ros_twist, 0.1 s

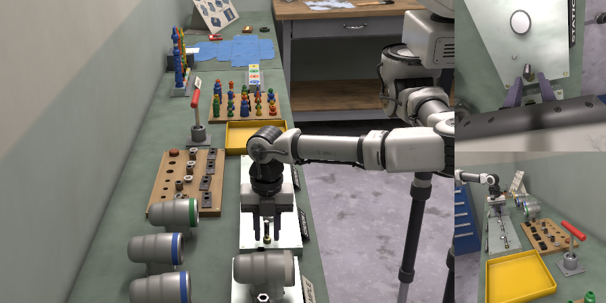R 581 220 50, 1 0 -100, -100 0 -1, 30. Base. Camera 600 1145 746, 6 -88 -46, -100 -4 -5

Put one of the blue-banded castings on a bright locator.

twist: {linear: {x: 0.008, y: 0.013, z: 0.233}, angular: {x: 0.00, y: 0.00, z: 0.09}}
gripper: {position: 0.030}
cmd_vel: {linear: {x: 0.000, y: 0.000}, angular: {z: 0.00}}
